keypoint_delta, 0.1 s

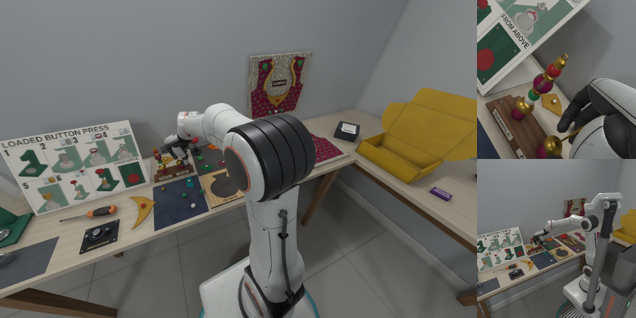R -288 531 577, -3 100 3, -75 -4 66, 22, tips 24 36 155, 24 97 156, 8 61 105, -14 58 90, -31 55 84. Base. Camera 595, 0 66 75, 100 0 0

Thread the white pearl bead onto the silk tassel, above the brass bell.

R500499500497500504503500498t500499499i500500500m500501499r500499502l501500501
